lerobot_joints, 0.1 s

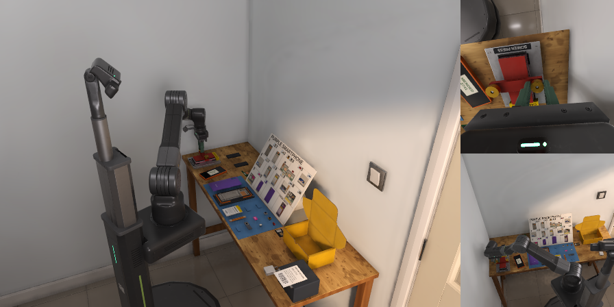R joints -46 68 48 0 64 67, 580 449 61, 0 0 -100, 35 94 0, 26. Torso joints 502. Base. Camera -641 -1240 1195, 57 66 -49, 75 -66 -1
{"j1.pos": -46.3, "j2.pos": 68.0, "j3.pos": 48.1, "j4.pos": -0.2, "j5.pos": 63.9, "j6.pos": 66.7, "grip.pos": 24, "t1.pos": 501.5, "forward.pos": 0.0, "left.pos": 0.0, "turn_left.pos": 0.0}

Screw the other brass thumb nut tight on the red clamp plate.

{"j1.pos": -46.4, "j2.pos": 68.2, "j3.pos": 47.8, "j4.pos": -0.1, "j5.pos": 64.2, "j6.pos": 82.8, "grip.pos": 14, "t1.pos": 501.5, "forward.pos": 0.0, "left.pos": 0.0, "turn_left.pos": 0.0}
